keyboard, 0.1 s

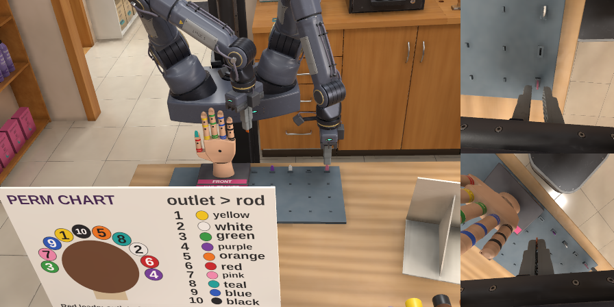R -19 744 1184, 0 100 0, 70 0 71, 1. L 214 874 1166, 0 100 0, 11 0 99, 16. Camera 1737, -5 58 81, 100 9 0

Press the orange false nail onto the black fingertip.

R> a4 r14 s2 e11 x1
